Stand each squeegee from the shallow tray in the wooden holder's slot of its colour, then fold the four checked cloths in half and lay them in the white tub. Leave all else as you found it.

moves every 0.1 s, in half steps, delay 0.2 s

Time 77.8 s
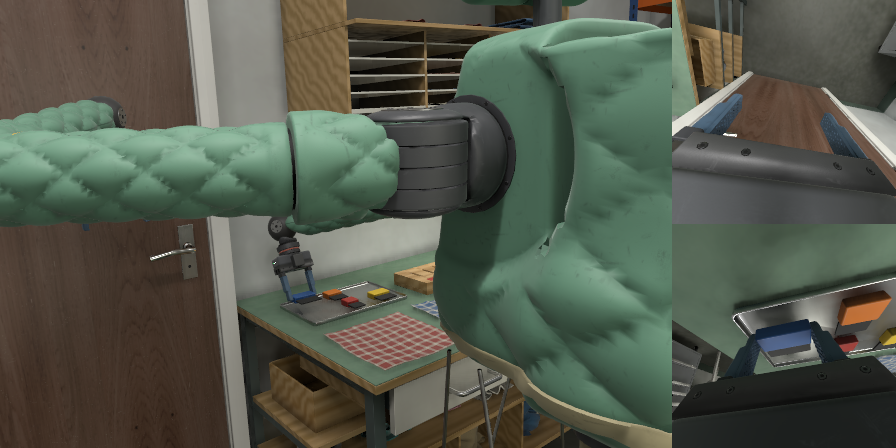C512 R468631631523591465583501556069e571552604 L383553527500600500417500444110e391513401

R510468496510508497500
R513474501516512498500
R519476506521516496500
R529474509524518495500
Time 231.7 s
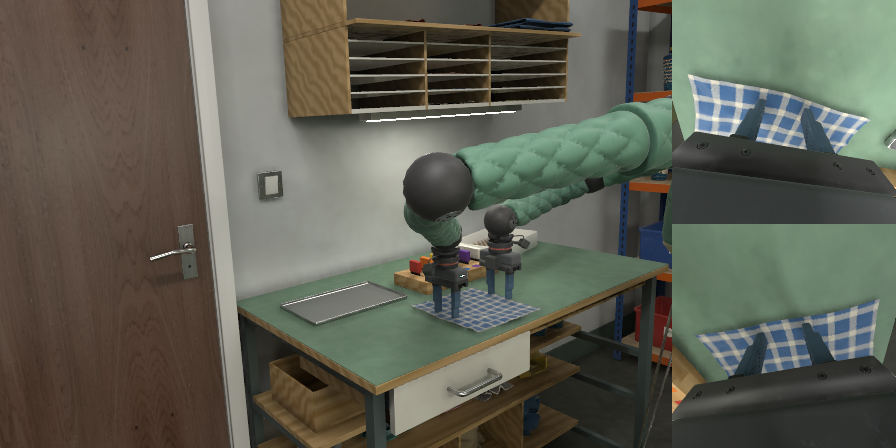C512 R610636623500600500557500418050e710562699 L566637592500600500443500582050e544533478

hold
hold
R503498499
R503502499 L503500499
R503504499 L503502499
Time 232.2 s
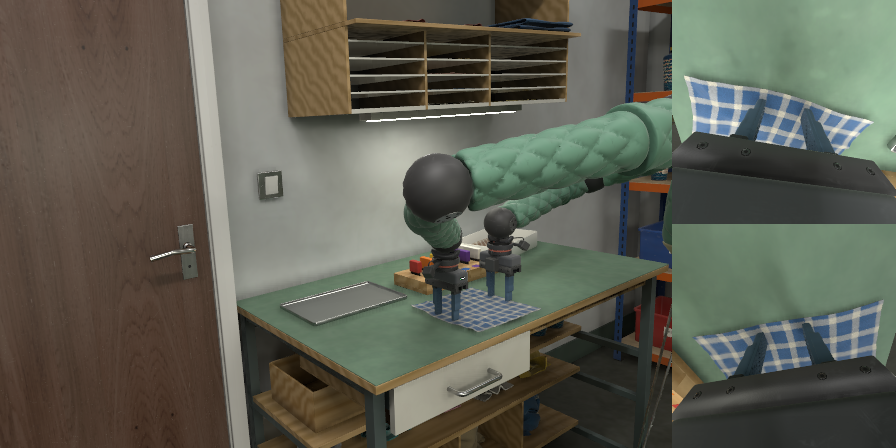C512 R610637623500600500557500418050e709562699 L566638592500600500443500582050e544534478

L503502499
R502502501 L502502501
R502502501 L503502499
R503504499500500500495 L503502499500500500495
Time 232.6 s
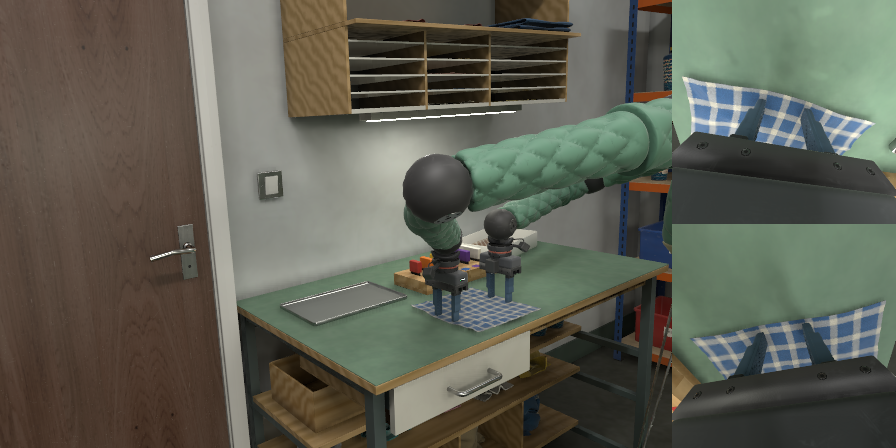C512 R610638623500600500557500418050e709562699 L566639592500600500443500582050e544534478

R503504499 L503504499
hold
R502502501
L503502499
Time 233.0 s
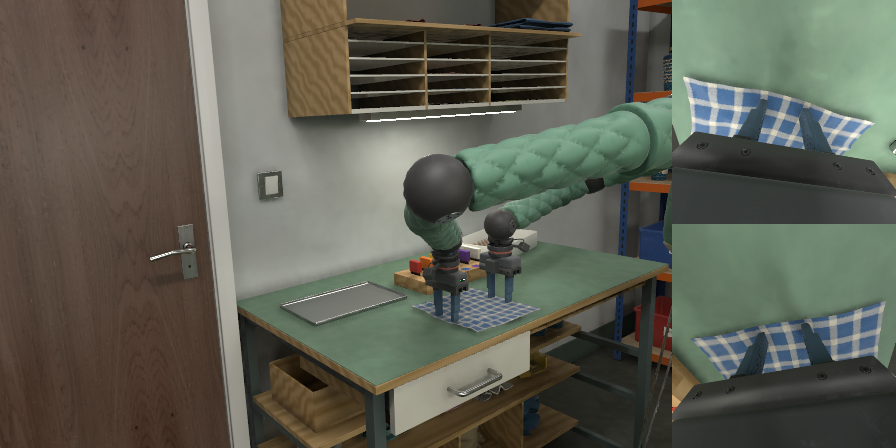C512 R610639623500600500557500418048e709563699 L566639592500600500443500582046e544534478

hold
R503502499500500500494 L503502499500500500494
hold
L503500499500500500497
hold
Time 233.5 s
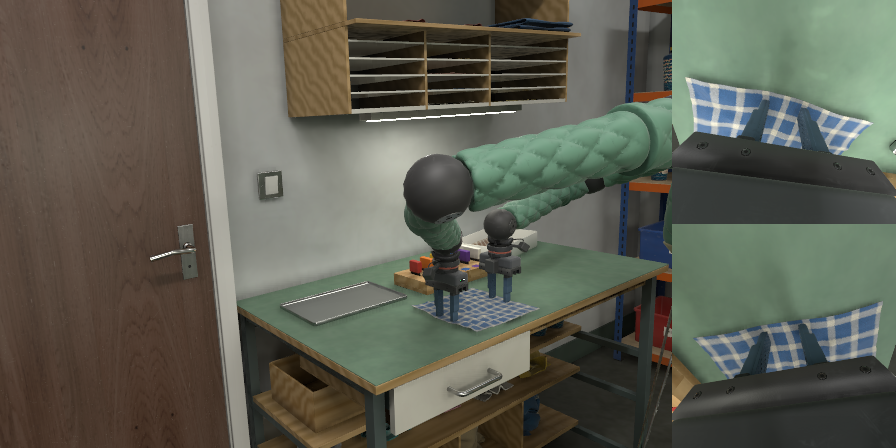C512 R610639623500600500557500418040e709563699 L566639592500600500443500582041e544534478

R504502500500500500494 L503502499500500500496
hold
hold
L503500499500500500497
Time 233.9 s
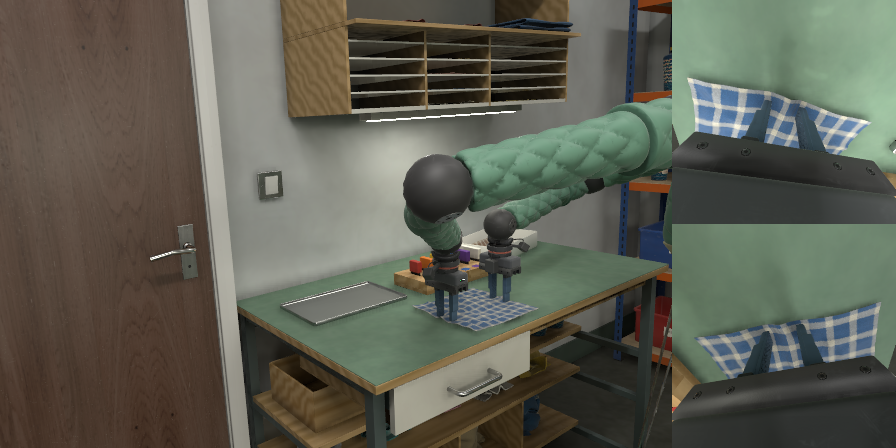C512 R610639623500600500557500418035e709562699 L566639592500600500443500582035e544534478

R503500499500500500494 L503502499500500500494
R503502499
R503502499500500500497 L503500499500500500497
hold
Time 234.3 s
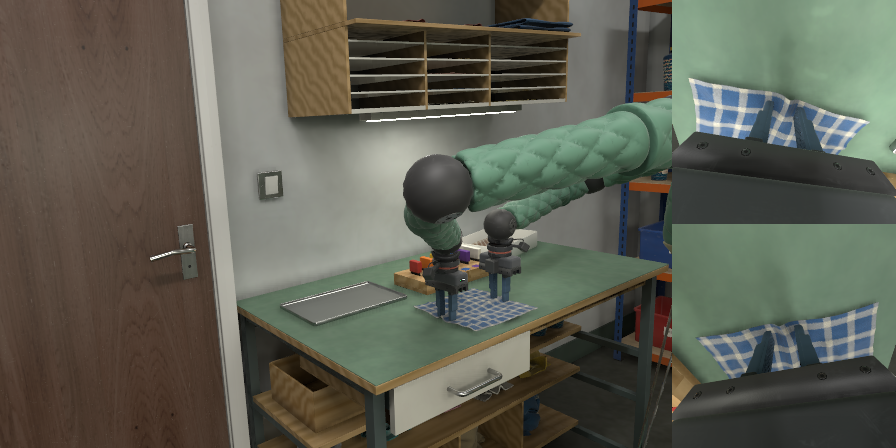C512 R610639623500600500557500418029e709562699 L566639592500600500443500582030e544534478

R503502499500500500496 L503502499500500500496
hold
hold
hold
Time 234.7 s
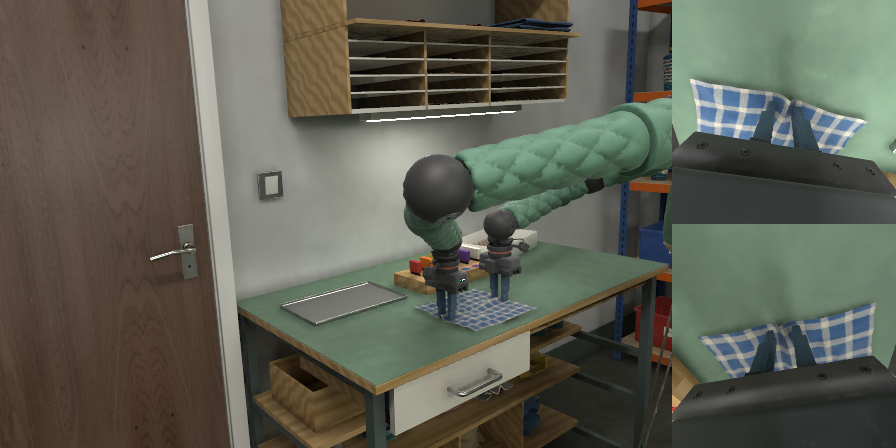C512 R610639623500600500557500418024e709562699 L566639592500600500443500582024e544534478

R504502500500500500494 L503502499500500500494
hold
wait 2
R503502499500500500495 L503502499500500500495
hold
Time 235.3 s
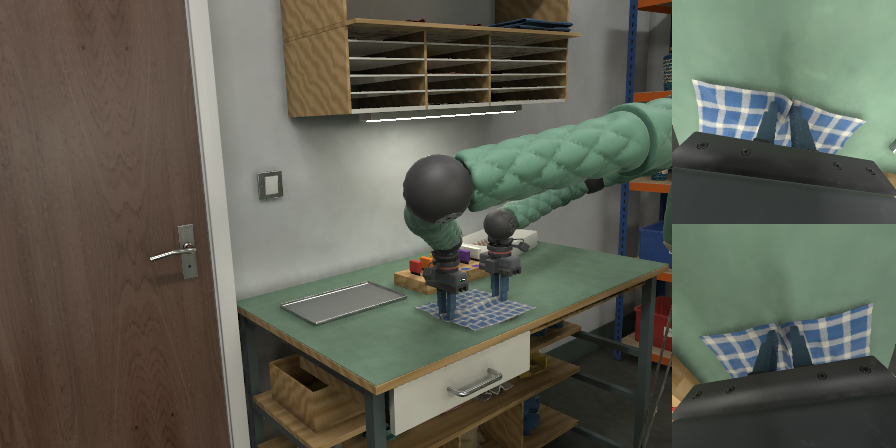C512 R610639623500600500557500418018e709562699 L566639592500600500443500582019e544534478

L503500499500500500497
L503502499
R504502500500500500493 L503502499500500500494
R504502500500500500493 L503502499500500500494
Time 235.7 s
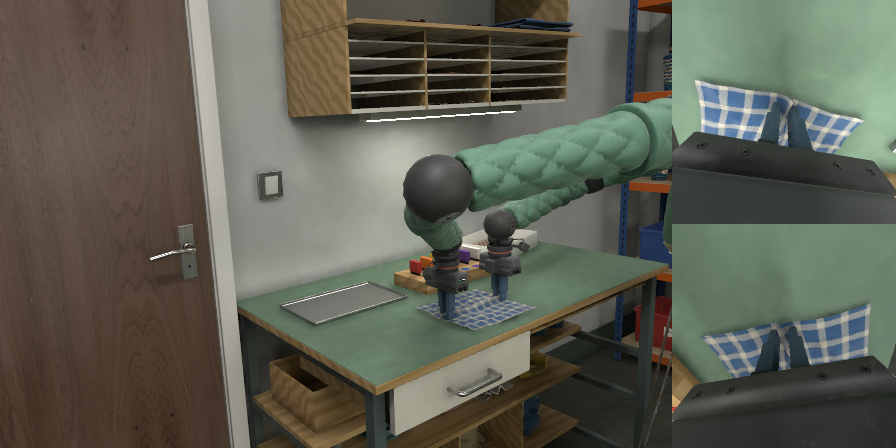C512 R610639623500600500557500418014e709562698 L566639592500600500443500582012e544534478

R503502499500500500495 L503502499500500500495
hold
hold
hold
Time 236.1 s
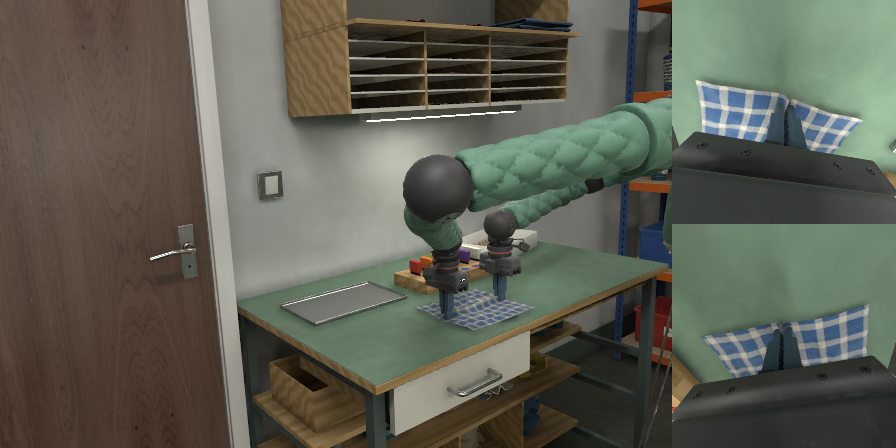C512 R610639623500600500557500418002e709562699 L566639592500600500443500582003e544534478

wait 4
R502494501 L503492497
R502484501 L503482497
R504470500 L503470499
R504458500 L503458499
R504452500 L503452499
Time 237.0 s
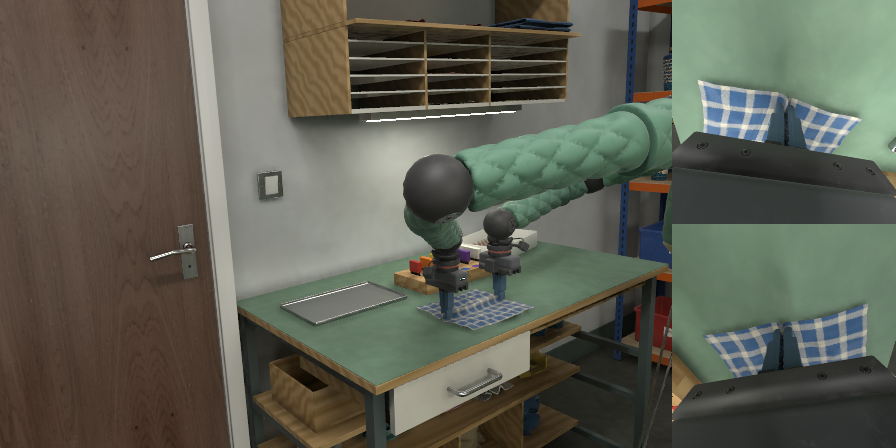C512 R610638623500600500557500418002e709562699 L566638592500600500443500582002e544534478

R503450497 L503450499
R503450499 L503450499
R502452501 L502450501
R502454501 L502454501
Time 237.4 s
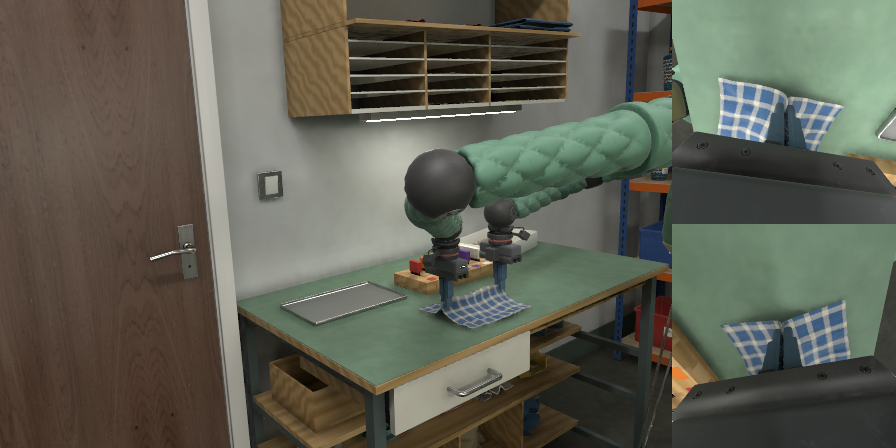C512 R610630623500600500557500418002e709558700 L566630592500600500443500582002e544531475

R503454499 L502454501
R503452499e492478503 L503452499
R504454500e492476503 L503454497
R503454499e492476503 L503454499
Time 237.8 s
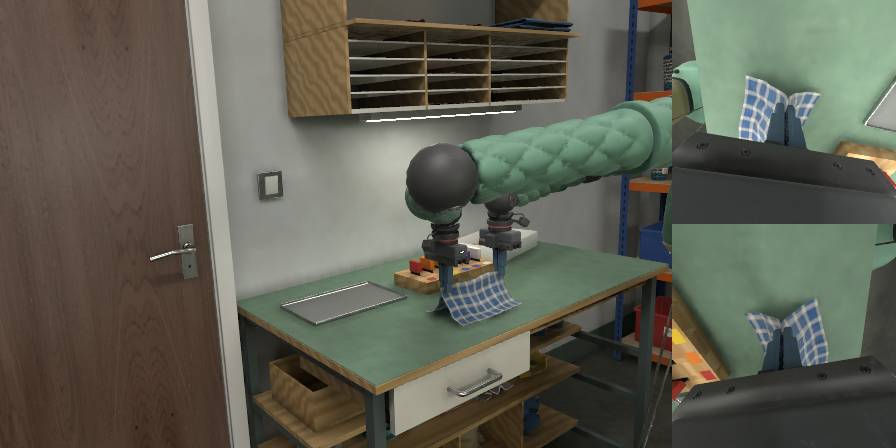C512 R610619623500600500557500418002e708553701 L566619592500600500443500582002e545529473

R503456499 L502454501
R504456500 L504456502
R506456502 L506456502
R510454506 L510454506
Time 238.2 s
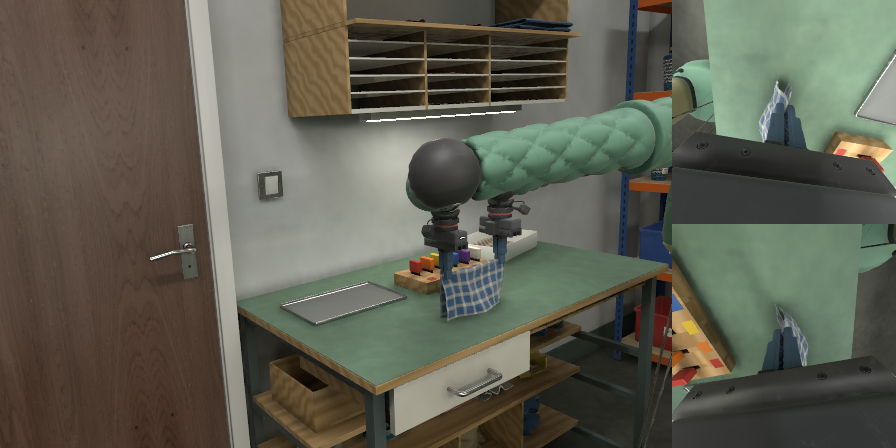C512 R610611623500600500557500418002e708548703 L566611592500600500443500582002e545527471

R517452511 L517452511
R525452519 L525452517e490494528
R529458523 L529456523e488496534
R533468525 L532468526e486500538
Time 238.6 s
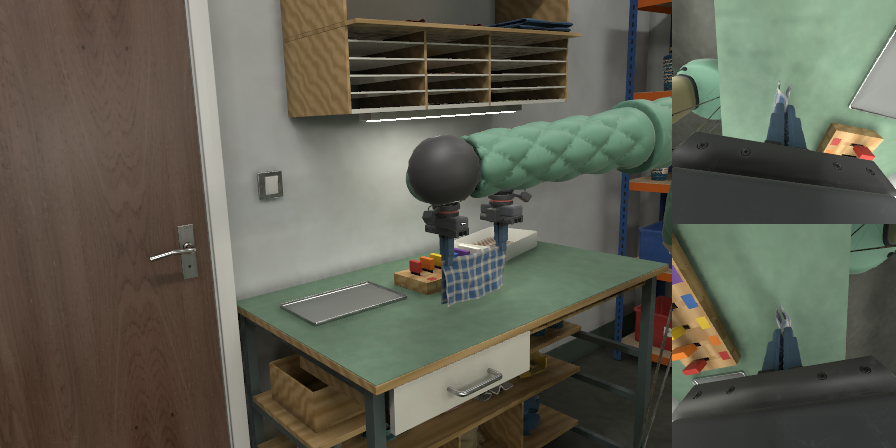C512 R611602624500600500557500418002e709543705 L567603593500600500443500582002e545525471

R535476525 L535478525e487502542
R537484526 L537482526
R538486529 L539484527
R542486530 L542486530
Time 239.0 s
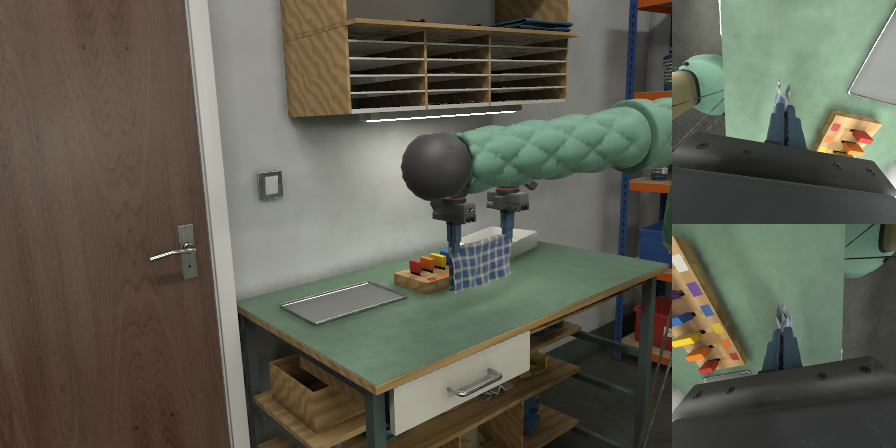C512 R618595629500600500557500418002e716540709 L574595599500600500443500582002e543525478

R543488531 L542488530
R540492528 L540490530
R537494526e536496513 L537494526
R532494522e530494510 L532496522
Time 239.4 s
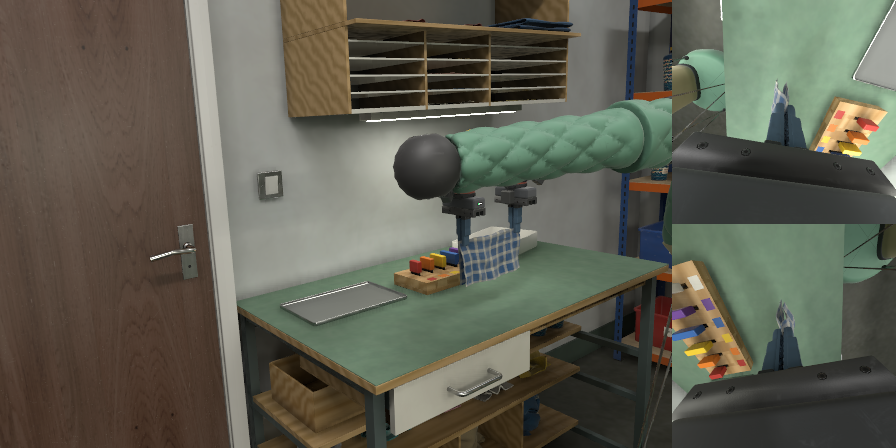C512 R626592635500600500557500418002e725538713 L582592605500600500443500582002e541525487

R525496517e525498508 L525496517
R521498511 L521496513
R516498509 L516496509
hold
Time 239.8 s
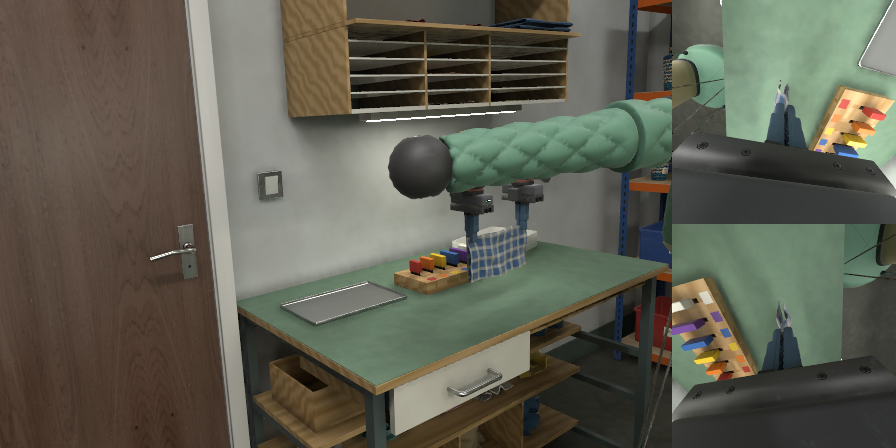C512 R631592640500600500557500418002e733537716 L587592610500600500443500582002e539526494

hold
R504496500
hold
hold
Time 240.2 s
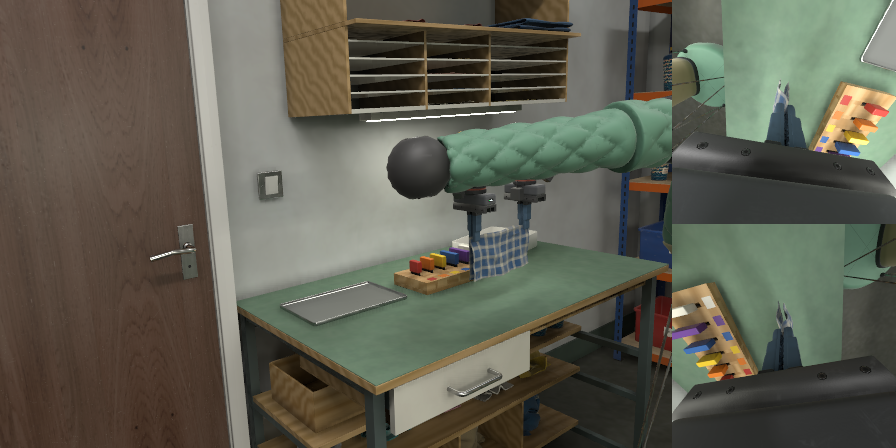C512 R634592642500600500557500418002e735537716 L590592611500600500443500582002e539527496

R503498499
hold
hold
hold
hold
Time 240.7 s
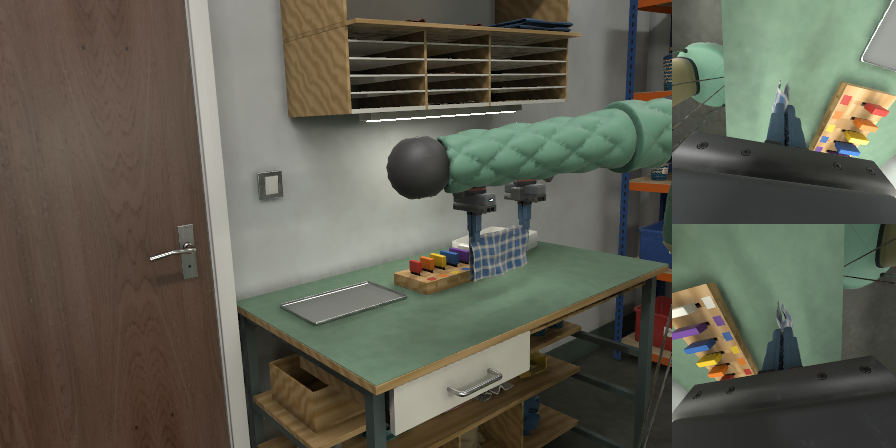C512 R634592642500600500557500418002e735537716 L590592611500600500443500582002e539527497

hold
R513498505 L513496505
R524498510 L524496510500498500500
R537498520499498502500 L538498518
R546496524 L549498523
R560496533500498500500 L563498531499498502500e493506575
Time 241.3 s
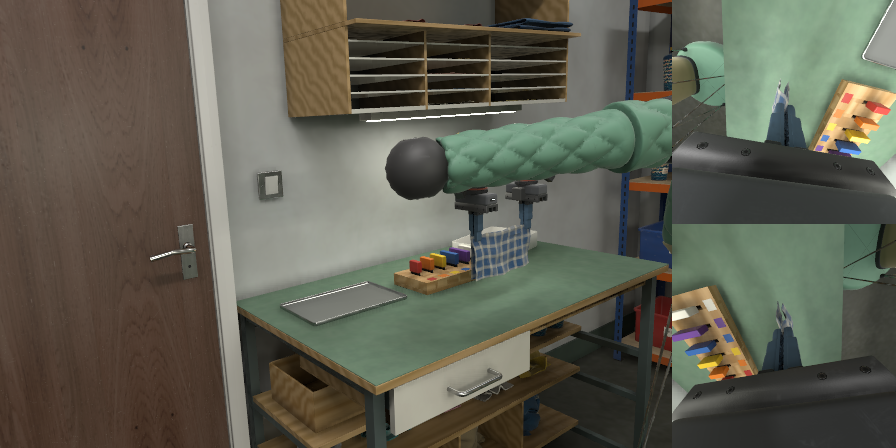C512 R636592643500600500557500418002e738537717 L592592612500600500442500582002e538527499

R568498539501498498500 L572496536
R578498547501496498500e589490515 L581496545500496500500
R582498554500496500500 L588498549
R582498558500496500500 L587498551501496498500
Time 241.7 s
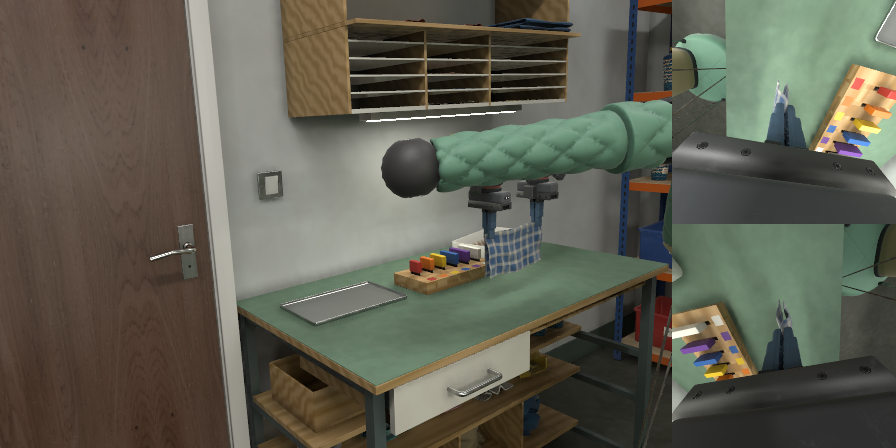C512 R647592649500600500559500419002e751537720 L603592619499600500441500581002e537528513

R581498560500496500500 L585498555500496500500
R578496563500496500500 L583498556500496500500
R572498562500496500500 L576498558500496500500e520514608
R568498565501496498500 L573498559501496498500e528512609
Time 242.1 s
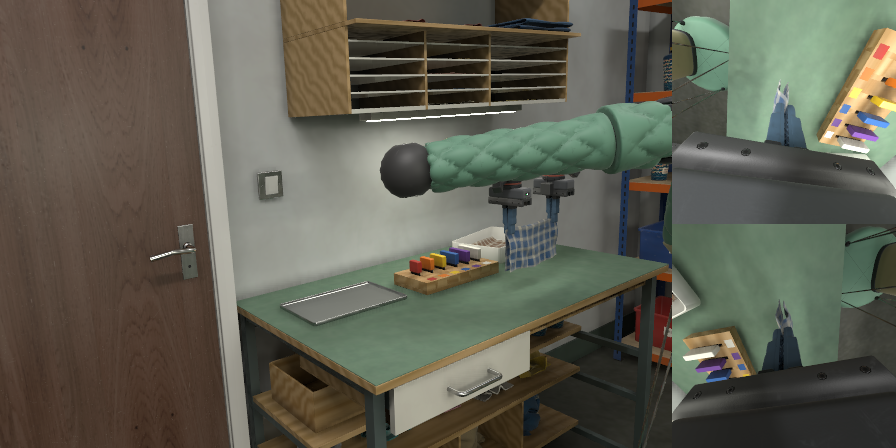C512 R664592662500600500561500421002e774534722 L621592630500600500439500579002e538532536

R564498564501496498500 L569496559500496500500e529512603
R562498565500496500500 L567498558500496500500e532512600
R557498565500496500500 L562496558502496501500
R553496565500494500500 L560496560502494501500
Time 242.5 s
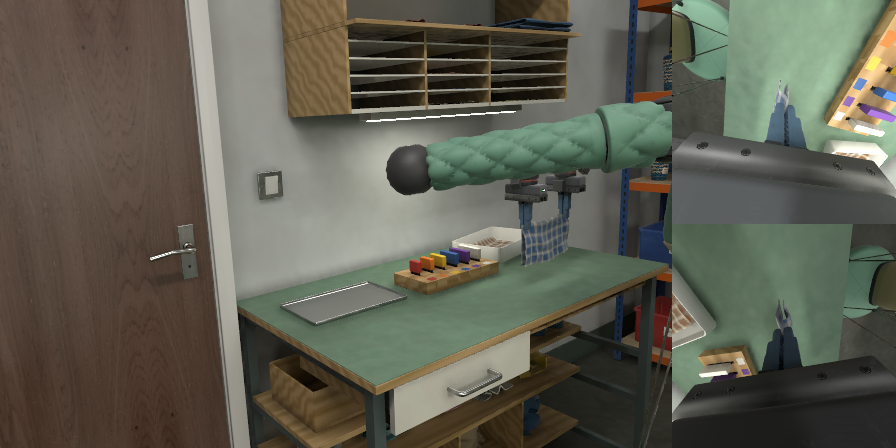C512 R678592675500600500563500423002e795532720 L636592642500600499437501577002e544534558

R548496566e565488484 L555498560
R544498566502496501500e554486484 L552500558501496498500
R540498564503496499500 L546498556501494498500
R538496564501494498500 L543498557
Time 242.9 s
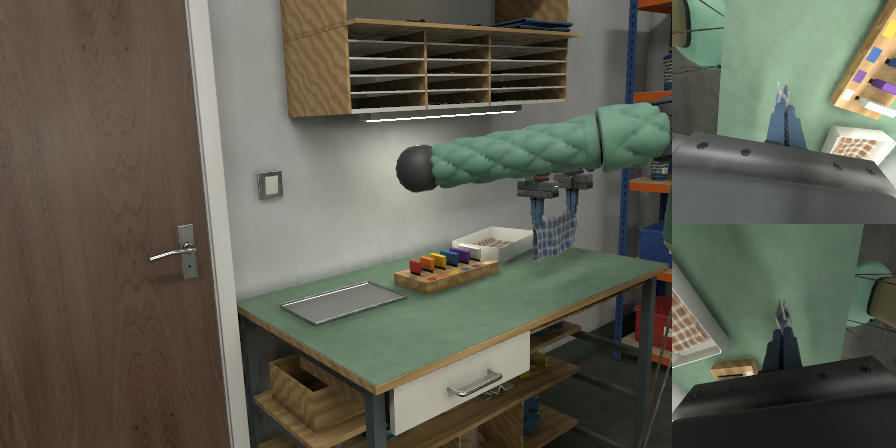C512 R689592690500600499566500425002e812530716 L649592655499600499434500575002e551536577

R536496565500494500500 L541498558502496501500
R532498568502494501500 L539498562502494501500
R530498573502496501500 L536496565500494500500e545500564
R523498581500494500500 L532498574500494500500e544498562
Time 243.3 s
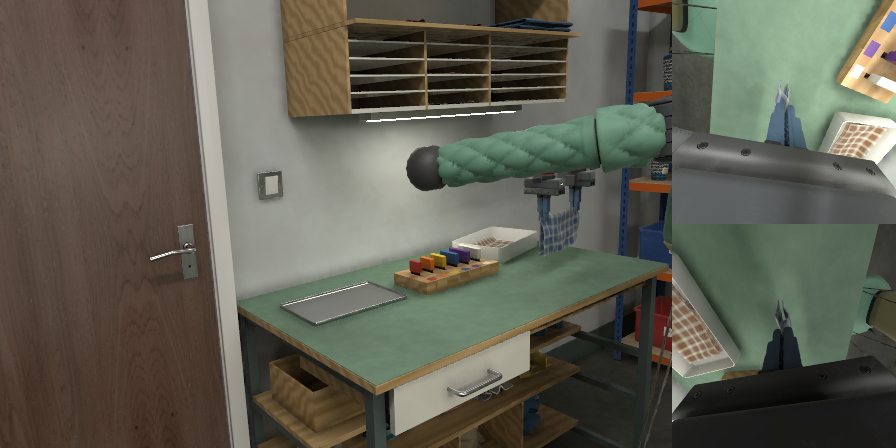C512 R697592704500600500569500427002e823528712 L658592668500600499432500573002e559537591

R516498591500494500500 L526498582503494499500
R508498594503494499500 L518500586503494499500
R501498596503494499500 L509500588502494501500
R489500589e470500514 L494502582
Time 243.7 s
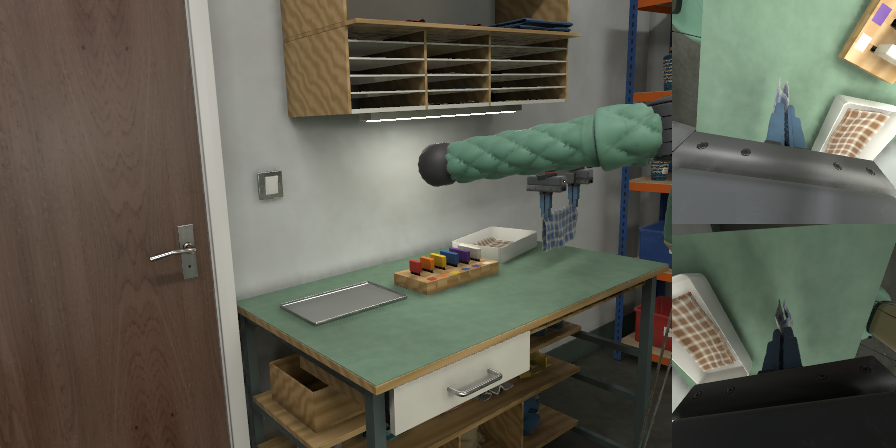C512 R702592719499600499571500430002e828527710 L664592681500600499429501570002e568537603

R480500580500498500500e456502518 L481502577502496501500
R467502569502498501500e443508522 L467504569
R454508559e431510525 L454506559
R446512551 L446512551
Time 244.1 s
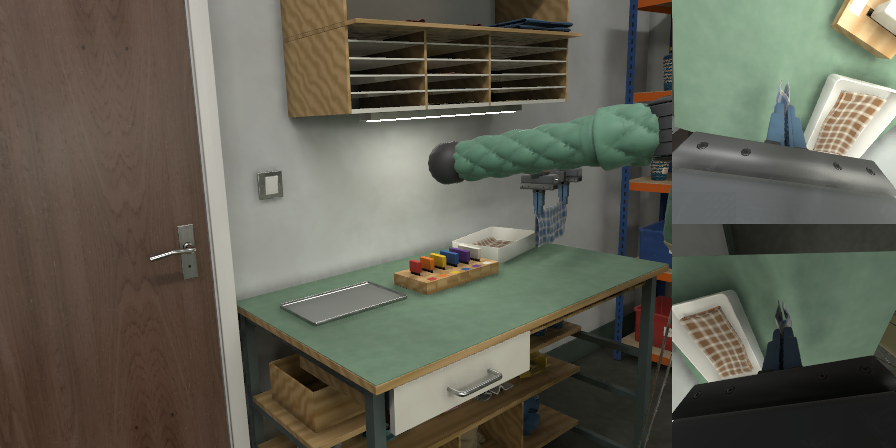C512 R702593739500600500573500432002e824527712 L665593700500600499427500568002e576537612

R442512545 L442514545
R444518542 L444518542
R447520539 L447520539e511508509
R452520536 L453522535500500500500e514506512
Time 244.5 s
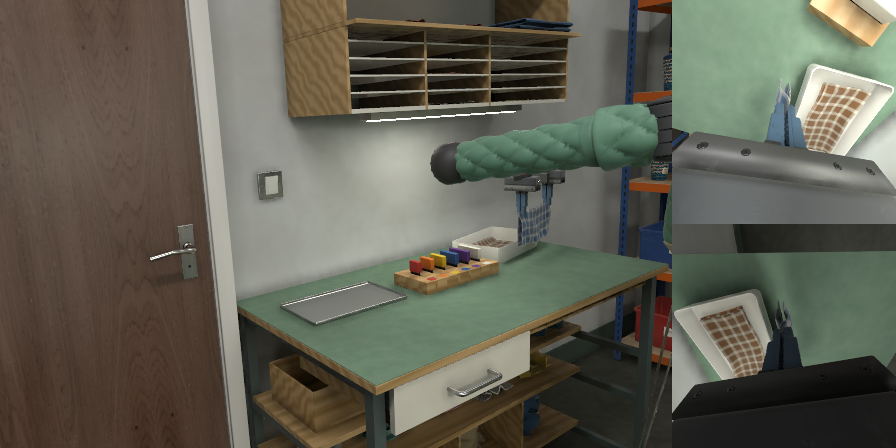C512 R691596753500600500574500433002e812528716 L654596714500600500426500567002e577537613

R456522534 L458522532
R462528530 L462528530
R464532528 L464534528
R467538527e436522508 L464540528
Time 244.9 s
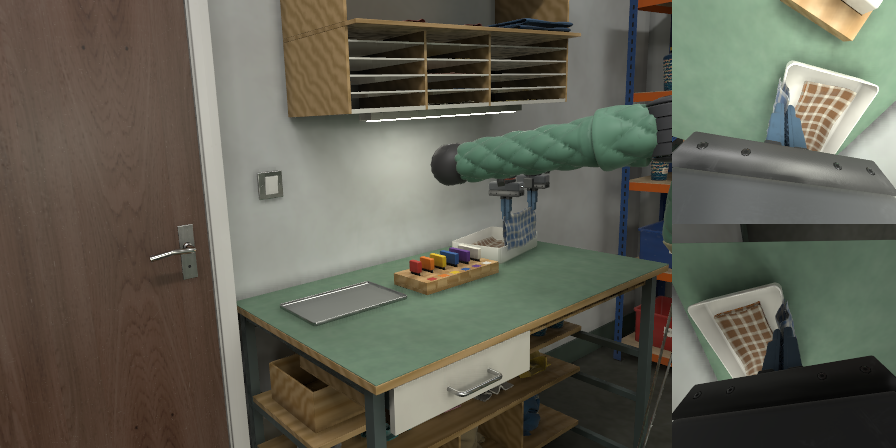C512 R680601761500600500574500433002e800531719 L644602722500600499426501567002e578538614

R465542527 L467542527
R466542529 L467544527
R467540527 L467540527
R467538527 L464538528
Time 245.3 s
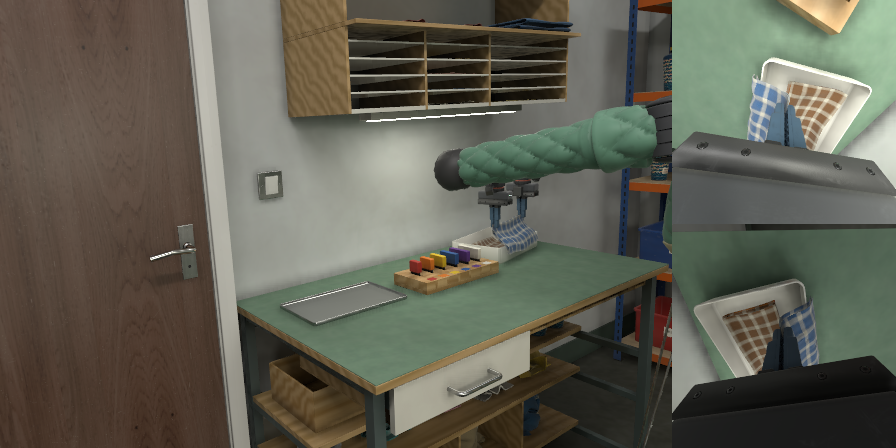C512 R673610768500600500574500433002e790535721 L636610729500600499426501567002e581542615

R464536528 L464536528
R464532528 L466534529
R464530530 L464532528e540516530
R466530529 L464530528
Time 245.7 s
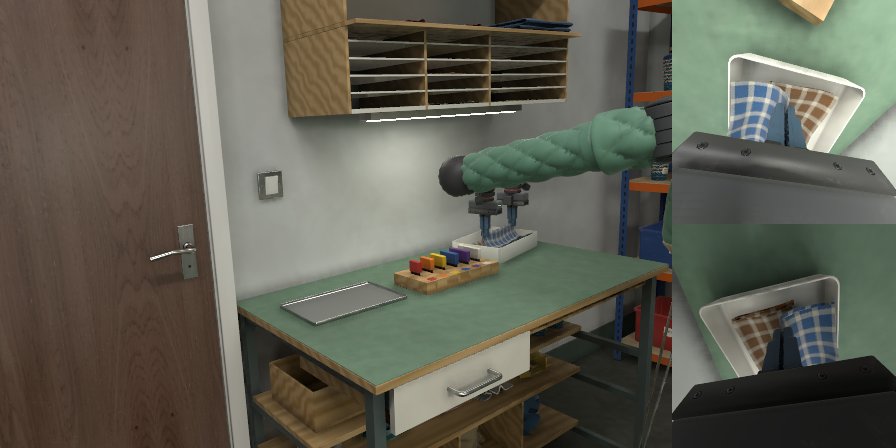C512 R667618774500600500574500433002e780539721 L630618735500600499426501567002e584546617

R468526526e420522495 L467524527
R471522523 L473522523
R474516522 L474518522
R479514515 L478514517
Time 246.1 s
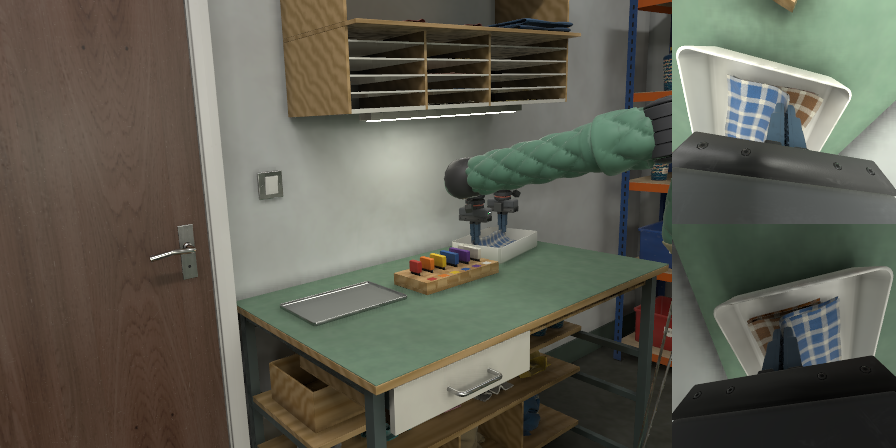C512 R658626781500600500574500433002e768543720 L622627742500600499426501567002e589549621

R484510513 L484510513
R487506510 L488506508
R491502505 L492504503
L496500500
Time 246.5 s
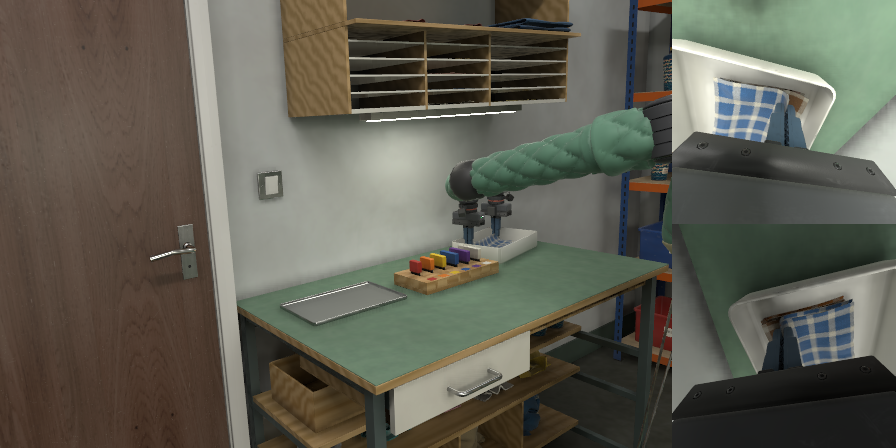C512 R654630786500600500574500433002e760545720 L617630747500600499426501567002e593550623

R499496497
hold
hold
hold
R499496497
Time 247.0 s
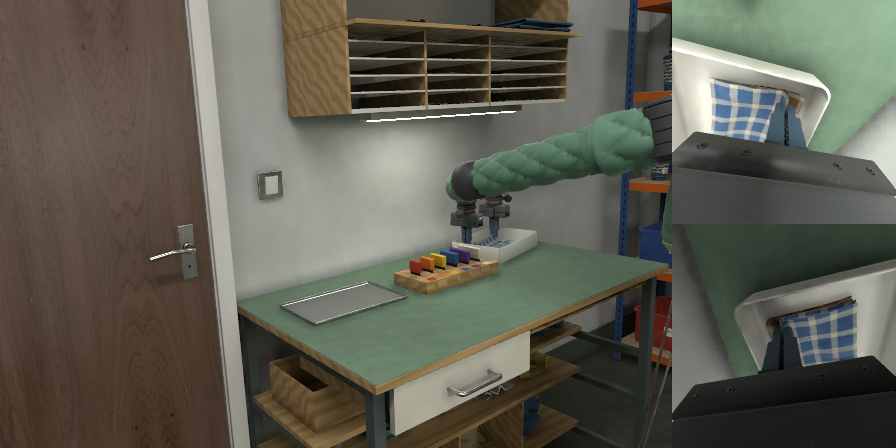C512 R653631787499600500574501433002e758546719 L616631748500600500426500567002e594551624

R497496497 L498496495
R496494494
R498494495 L498496495
hold
hold
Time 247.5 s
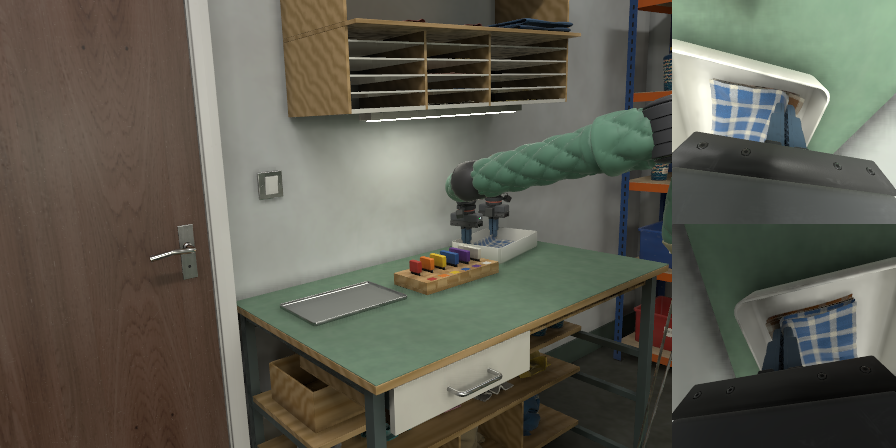C512 R652631786500600500574501433002e758546719 L616631747500600500426500567002e594551624

R501496498500500500525 L500496496500500500525
hold
hold
hold
hold
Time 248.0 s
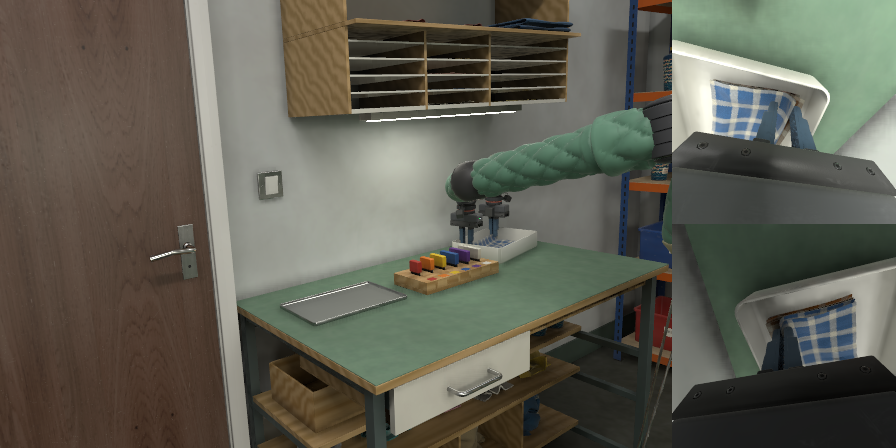C512 R652631787499600500574500433012e758546719 L616631747500600499426500567028e593551624

hold
R500492496 L501494498
R500488496 L501488498
R499478497 L501480498
R501470498 L500472496
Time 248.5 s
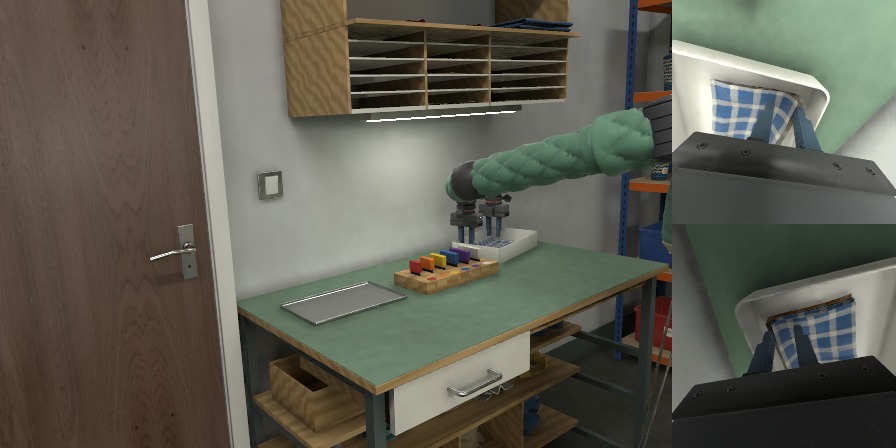C512 R652631786499600500574500433027e758546719 L616631747500600499426500567027e593551624

R499458497 L500462496
R500452496e473486502 L499454497
R500446496 L499448497
R501446498500500500540 L500446496e513478516
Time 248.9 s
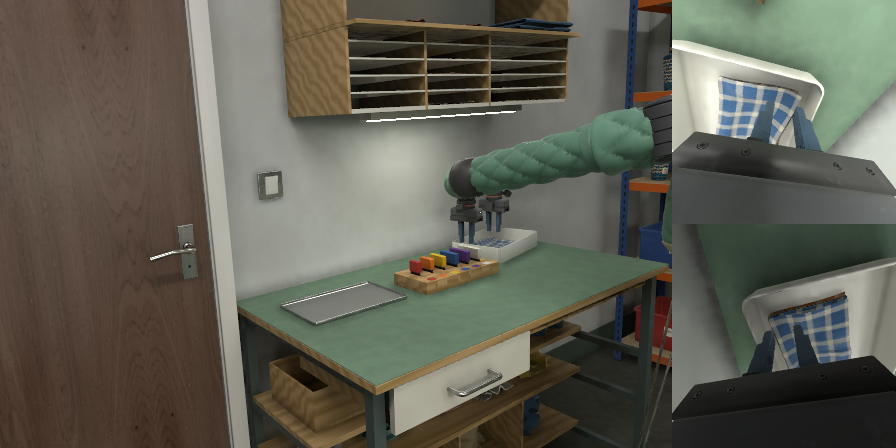C512 R652626787499600500574501433027e759543720 L616627747500600499426500567027e592549623

R502448496500500500540 L502448496
R504456495500500500540 L503452497500500500540
R509460495500500500540 L506460492500500500540
R512462492500500500539 L508464486500500500540
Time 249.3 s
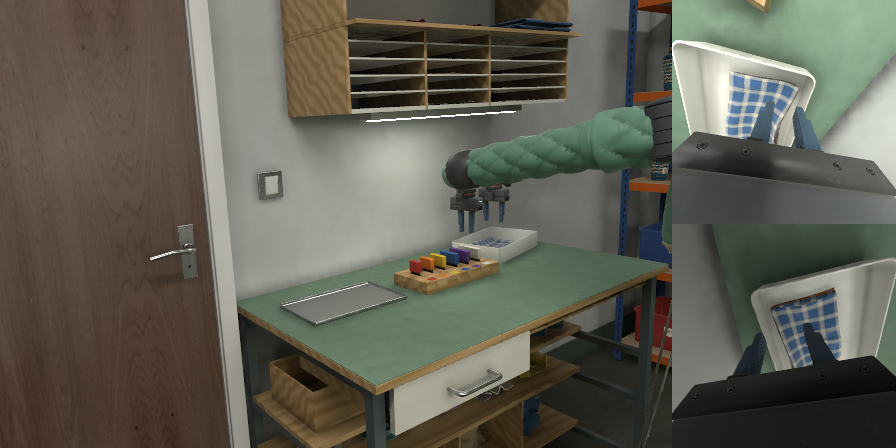C512 R652614786499600500574501433063e761538721 L616615747500600500426500567027e590543623

R519464491 L510464480500500500540
R527466487 L514464476500500500540
R535466484 L519466469500500500535
R538468481e519494501 L524468464
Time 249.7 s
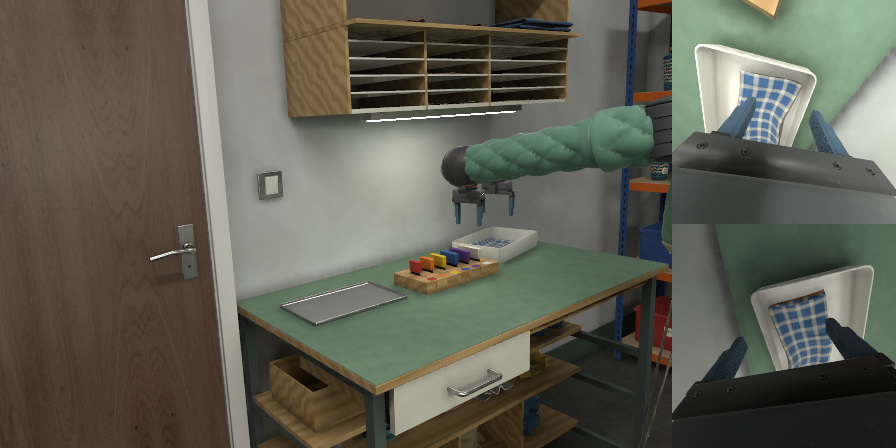C512 R656607785499600500574501433109e765535722 L618608745500600499426500567086e587540622

R547470481e525494502 L527470461
R550472478e532494500 L531470457
R556474476e539498499 L535474452
R562476476e545498497 L535474447e486496488
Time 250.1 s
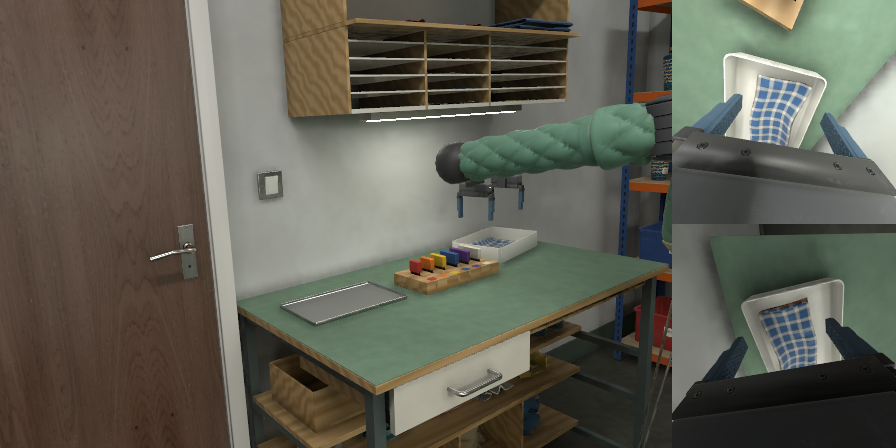C512 R663602782499600500574501433109e776532722 L622603739500600500426500567110e582537618

R568478472e552498496 L539478443
R571478469 L542478440
R576480469 L547480435
R580484468 L548482431
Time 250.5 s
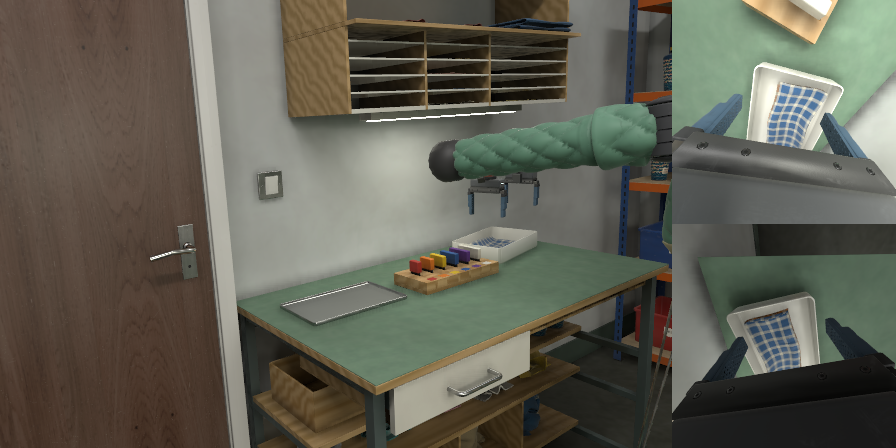C512 R678597777499600501574501432109e791529721 L631598727499600500426500567110e576535613

R581488467 L548486431
R578490468 L547490435e493508491
R572492472 L543494438e496508494
R563492474498500499500 L538494446e496506494
